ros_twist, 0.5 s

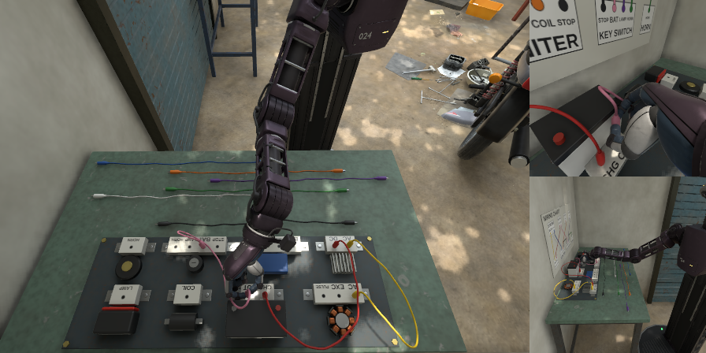R 606 -513 73, 61 2 -79, 3 -100 1, 1, tips 14 29 91, 17 48 93, 5 38 53, -9 37 46, -19 35 42. Base. Camera 704 -507 636, -54 17 -83, 31 95 0

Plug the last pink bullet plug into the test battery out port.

twist: {linear: {x: -0.003, y: 0.002, z: -0.044}, angular: {x: -0.03, y: 0.00, z: 0.00}}
gripper: {position: 0.000}
thumb: {thumb_x: 0.000, thumb_y: 0.000, thumb_z: 0.000}
index: {index_x: 0.000, index_y: 0.000, index_z: 0.000}
middle: {middle_x: 0.000, middle_y: 0.000, middle_z: 0.000}
ring: {ring_x: 0.000, ring_y: 0.000, ring_z: 0.000}
little: {little_x: 0.000, little_y: 0.000, little_z: 0.000}
cmd_vel: {linear: {x: 0.000, y: 0.000}, angular: {z: 0.000}}
